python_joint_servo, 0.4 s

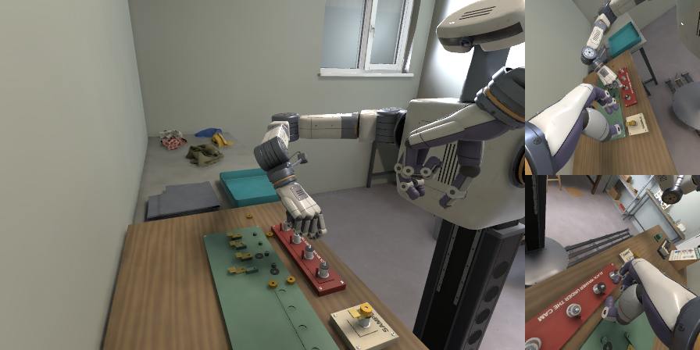R joints 84 42 -89 105 115 -66 -57, 445 -70 78, 1 0 -100, -39 92 0, 16, tips 17 25 107, 17 68 108, 7 44 70, -10 40 61, -22 40 55. L joints 71 52 -28 122 111 -99 -4, 379 181 293, 0 0 -100, -23 97 0, 25, tips 15 -27 124, 24 -67 125, 6 -67 125, -10 -40 66, -21 -39 59. Torso joints 659. Base. Camera 740 439 457, -32 -88 -35, -94 34 0
right.servo_j([1.471, 0.730, -1.549, 1.832, 2.007, -1.146, -0.996])
right.gripper.move(0.016)
right.move_thumb(0.017, 0.025, 0.107)
right.move_index(0.017, 0.068, 0.108)
right.move_middle(0.007, 0.044, 0.070)
right.move_ring(-0.010, 0.040, 0.061)
right.move_little(-0.022, 0.040, 0.055)
left.servo_j([1.238, 0.903, -0.482, 2.133, 1.935, -1.727, -0.072])
left.gripper.move(0.025)
left.move_thumb(0.015, -0.027, 0.124)
left.move_index(0.024, -0.067, 0.125)
left.move_middle(0.006, -0.067, 0.125)
left.move_ring(-0.010, -0.040, 0.066)
left.move_little(-0.021, -0.039, 0.059)
torso.move(0.659)
base.move(0.000, 0.000, 0.000)

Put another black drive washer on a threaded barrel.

right.servo_j([1.494, 0.753, -1.559, 1.614, 2.022, -1.110, -0.948])
right.move_middle(0.006, 0.044, 0.074)
right.move_ring(-0.010, 0.040, 0.066)
right.move_little(-0.022, 0.040, 0.059)
left.move_ring(-0.010, -0.041, 0.065)
